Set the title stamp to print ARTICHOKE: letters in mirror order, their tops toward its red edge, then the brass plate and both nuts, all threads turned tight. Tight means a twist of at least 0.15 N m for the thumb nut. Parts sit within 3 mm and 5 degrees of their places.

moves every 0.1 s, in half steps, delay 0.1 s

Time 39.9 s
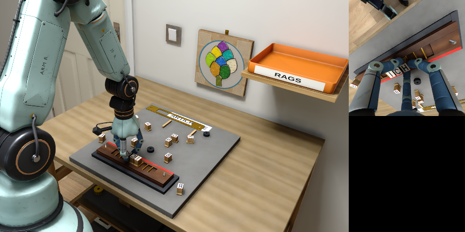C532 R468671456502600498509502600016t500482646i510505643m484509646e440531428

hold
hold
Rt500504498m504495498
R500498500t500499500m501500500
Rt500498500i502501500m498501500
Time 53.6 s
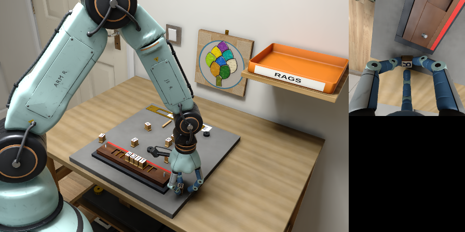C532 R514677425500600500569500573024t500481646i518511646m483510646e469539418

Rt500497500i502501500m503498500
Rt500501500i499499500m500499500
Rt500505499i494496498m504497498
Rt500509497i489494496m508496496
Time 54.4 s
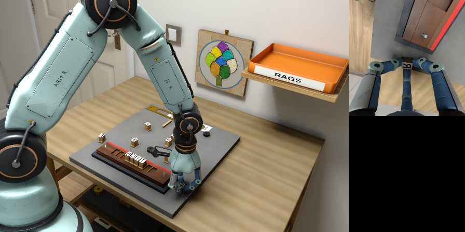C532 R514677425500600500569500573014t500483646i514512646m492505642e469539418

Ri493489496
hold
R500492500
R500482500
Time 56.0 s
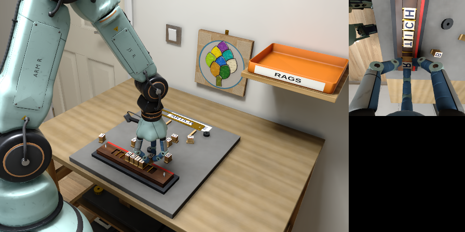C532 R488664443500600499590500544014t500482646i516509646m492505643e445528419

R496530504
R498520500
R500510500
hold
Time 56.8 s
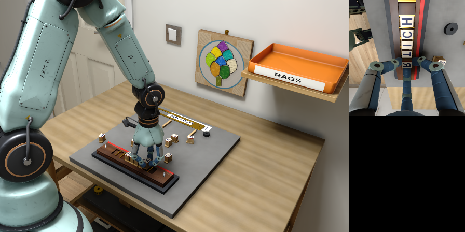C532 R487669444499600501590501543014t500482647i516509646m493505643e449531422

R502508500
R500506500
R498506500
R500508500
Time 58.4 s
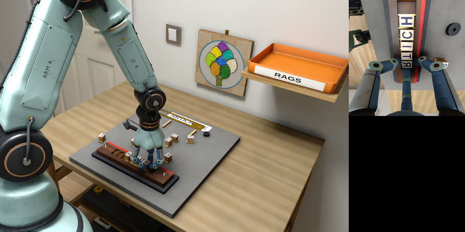C532 R487671444498600501590501543022t500478647i519511646m488506643e451532423

Rt500495500i505502500m490507503
Ri502501500m491506503
R500498500
R500492500
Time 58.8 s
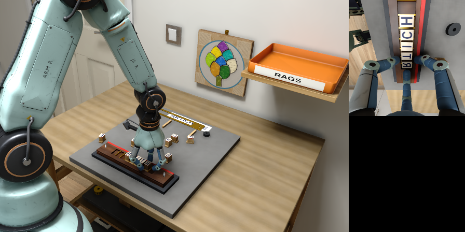C532 R487671444498600501590501543035t500474647i523513647m479512646e451532423

R500482500
R502468504
R505460510500502500500m499501500
R511470527500506500500
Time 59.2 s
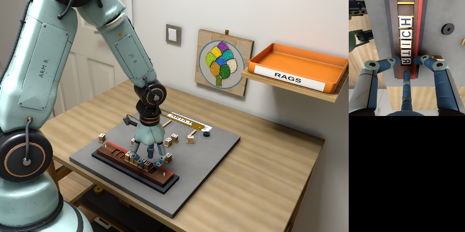C532 R488665445498600501591501543036t500474647i522513646m478512646e446529420

R521484548500510500500
R531494571498516500500
R538498587500518498500
R541502597500520498500
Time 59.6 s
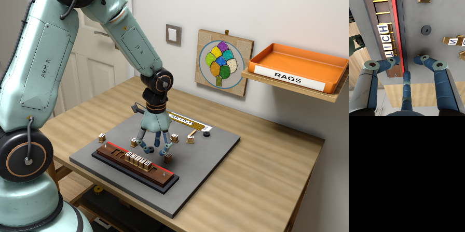C532 R494663459499600500595501533036t500474647i522513646m477513646e449533426

R544506600500522500500
R544518602500522498500
R543530598502520498500
R538536589502518498500
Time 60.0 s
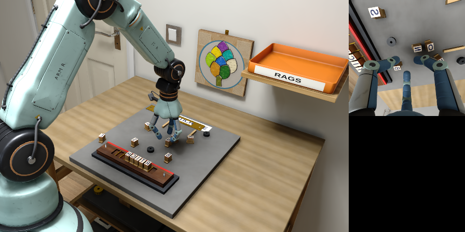C532 R505667483500600499599501515036t500474647i522513646m477513646e457543438

R531534571502516498500
R521522550502512498500
R513510529502506500500
R505504514502502500500
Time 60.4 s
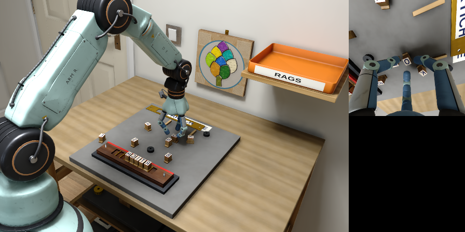C532 R509672493500600500600500508036t500474647i522513646m477513646e462552445

R502502504
hold
hold
R500508498500504500500
R500516498500506500500
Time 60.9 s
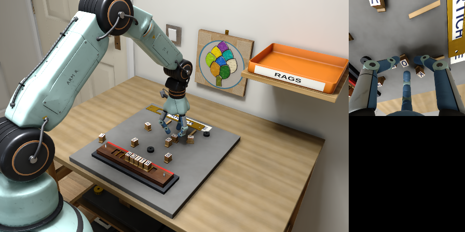C532 R509672493500600500600500507036t500474647i522513646m477513646e462552446

R502520498500506500500
R502520498500506500500
R500516498500506500500
R500510498
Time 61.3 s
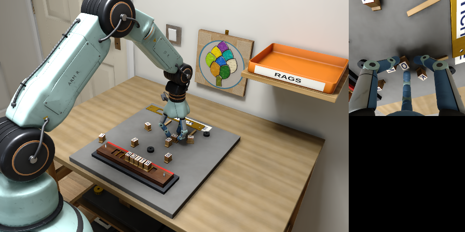C532 R509676492500600500600500503036t500474647i522513646m477513646e463554447

R500506500
hold
R500500500
Rt500506500i495497500m505497500
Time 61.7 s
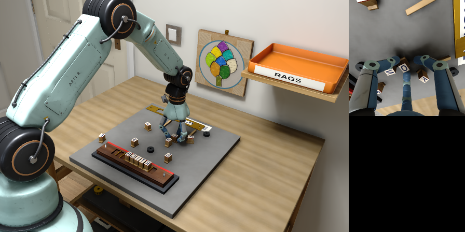C532 R509677492500600500600500502036t500474647i522513646m477513646e464555447

Rt500503500i498499500m501499500
Rt500505498i494497498m506497498
Rt500505500i496498500m504498500
hold
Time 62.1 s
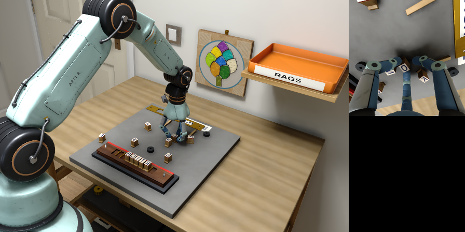C532 R509677492500600500600500502024t500480646i517510646m482511646e464555447

Ri498499501
Rt500497500i496498500m498501500
Rt500503498i497498498m503497498
Rt500507497i493496496m508495496
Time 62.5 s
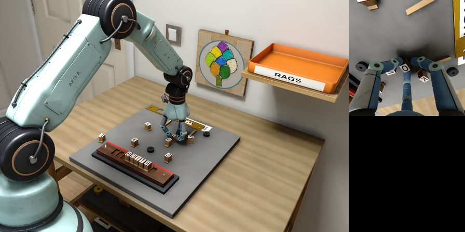C532 R509677492500600500600500502023t500480646i514508646m482511646e464555447

Rt500511496i491495495m512493495
Rt500509497
Rm508491495
Ri497498498m508490495
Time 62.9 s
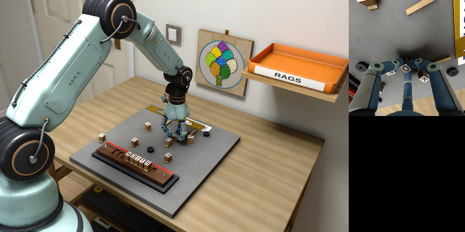C532 R509677492500600500600500502015t500483646i509505643m485512646e464555447

Rt500504498i500501500m504492497
Rt500505498
hold
R500492500i499500500
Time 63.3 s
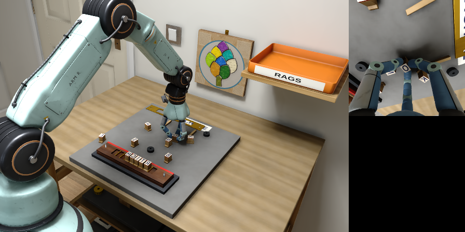C532 R509677492500600500600500502016t500482646i510506643m485511646e464555447

R500482500
R498468498
R496458496500496500500
R485452487500486500500t500506497i498499499m505491497
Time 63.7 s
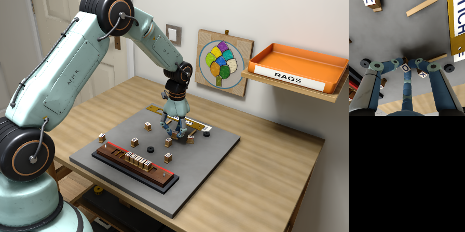C532 R509671492500600500600500503016t500482646i510506644m485511646e462551445

R470452477500472500500
R452458464500454500500t500507497
R437468452498440500500m506491496
R424482443498428500500i498498499m507491495
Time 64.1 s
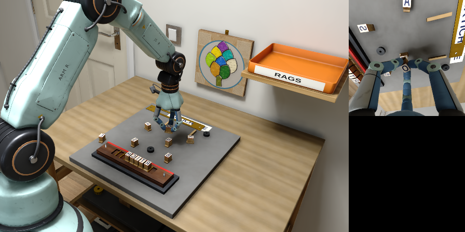C532 R499662485501600500594499534016t500482646i509506643m484510646e453541437

R418494437498420500500t500508496i497498498m508490494
R416500436498418502500m508490495
R418500437498420502500
R420500439498422500500i498499499
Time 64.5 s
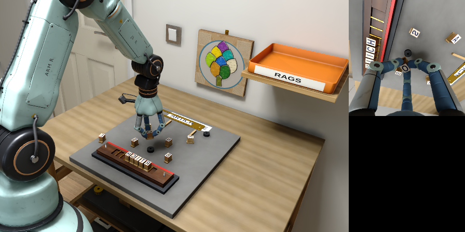C532 R481661471500600500558499582015t500482646i508505643m484510646e443532428

R422502441500426500500
R437506454500440502500
R454514464498454502500
R472526479498470500500
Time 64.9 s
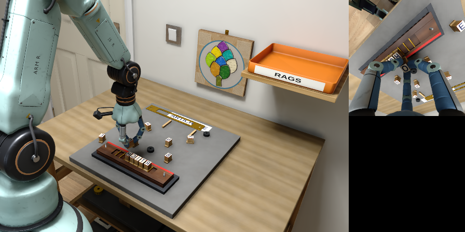C532 R467662460500600501515499599015t500482646i508505643m484510646e436527422

R487532491498486500500
R496530496
R498520500
R500510500
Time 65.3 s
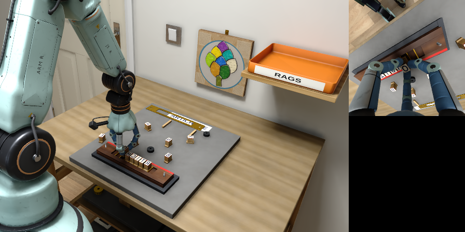C532 R465668459500600500508500600015t500482646i508505643m484510646e438529426

R500502500
Ri499499500
hold
hold
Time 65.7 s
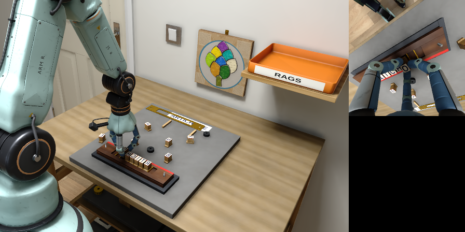C532 R465668459500600500508500600015t500482646i509506643m484510646e438529426

R498504500500500498500
R496506502500500496500
R496508502
R498508500
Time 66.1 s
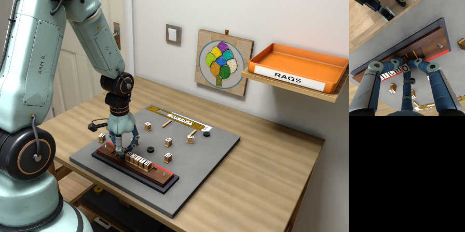C532 R464670459502600500508500600015t500482646i509506644m484510646e438530427

R500508498
R500508500
R500506500
R500504500
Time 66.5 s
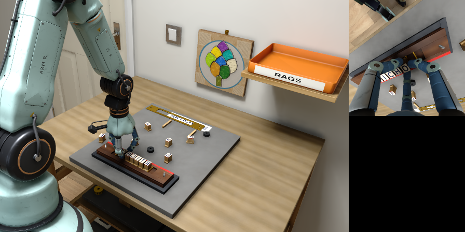C532 R464671459502600500508500600015t500482646i509506644m484510646e439530428

hold
hold
Rt500506498i500499500m506493497
R500498500t500502499m502497499
Rt500499500i501501500m499500500
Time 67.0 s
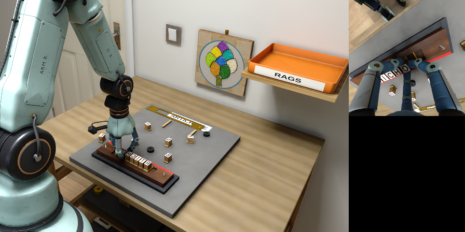C532 R464671459502600500508500600016t500482646i509505644m484510646e439530428

Rt500497500i503502500m497501500
Rt500495500i505503500m496502500
Rt500493500i510506502m494503500
Rt500495500i510505502m496502500
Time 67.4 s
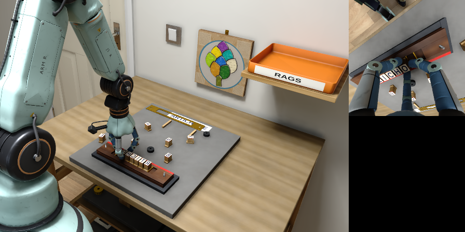C532 R464671459502600500508500600023t500478646i512507644m481512646e439530428

Ri508504502
Ri505503501
R500492500i503502501
R500482502
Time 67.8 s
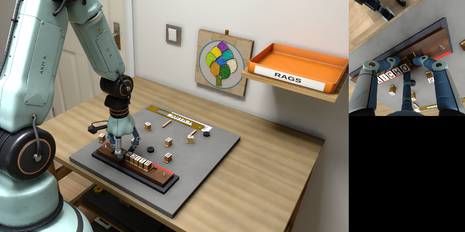C532 R464670459502600500508500600035t500474646i522512646m478513646e438530428

R503468508
R506462520500498500500
R514470539500494500500
R522482560500492500500
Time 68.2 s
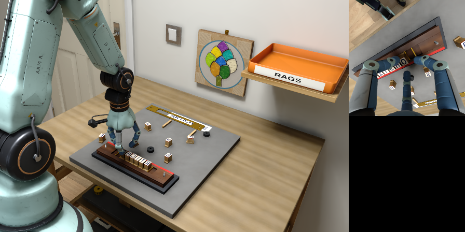C532 R466664464502600500506500600036t500474646i522513646m478513646e436528424

R530492580500488502500
R533498593500486502500
R535502599500484502500
R536508603500484500500
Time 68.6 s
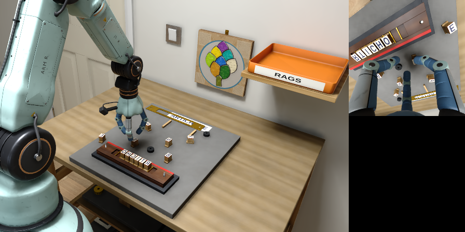C532 R473663483501600499496501600036t500474646i522513646m478513646e441534435

R536520601502486500500
R533532597502486500500
R532536585502486500500
R527532572502488500500
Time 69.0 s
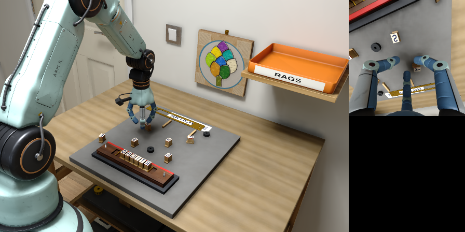C532 R480669504500600499485501599036t500474646i522513646m478513646e448547448

R517520549
R509510529502496500500
hold
R502502504
